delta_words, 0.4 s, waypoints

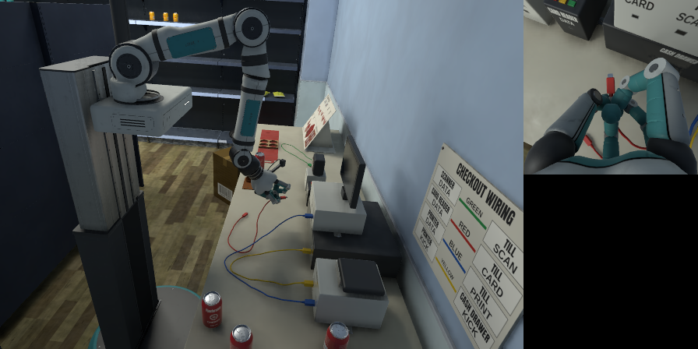R 101 651 1053, 60 78 21, -42 52 -74, 16, tips 0 17 120, 19 -10 106, 6 7 134, 13 -17 88, -7 -3 134. Base. Camera 760, 2 46 89, 100 -5 0

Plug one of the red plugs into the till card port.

R right 28 up 20 away 5 tipaway 1 cw 15 tipright 2 close 3t500503497i500500500m490494492r499501505l510505492 B500500500
